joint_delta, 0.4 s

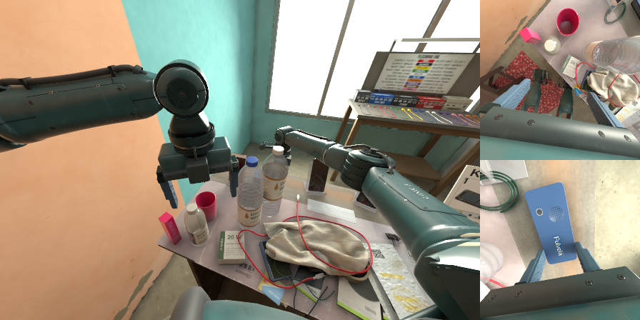R joints 75 31 -82 44 82 -80 133, 613 -320 37, 1 1 -100, 87 -50 0, 57. L joints 105 16 -83 106 107 -96 92, 352 -5 275, 0 0 -100, 0 -100 0, 110. Torso joints 327. Base. Head -14 36. Camera 114 -21 531, 78 -20 -59, -24 -97 0

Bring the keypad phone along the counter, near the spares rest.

R530541480573518478539488 L501500501500501499500500 B500500500
